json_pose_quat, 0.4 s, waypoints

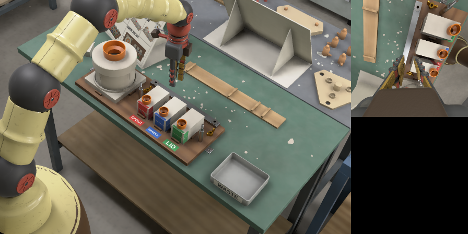R 707 150 120, 1 0 -100, -90 -44 -1, 30. Camera -153 -745 1316, 46 47 -75, 76 -65 6
{"arm": {"position": [0.707, 0.150, 0.120], "rotation": [0.002, -0.849, 0.528, -0.005], "gripper": 0.030}}

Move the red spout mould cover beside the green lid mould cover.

{"arm": {"position": [0.656, 0.164, 0.120], "rotation": [0.000, -0.989, 0.146, -0.002], "gripper": 0.062}}
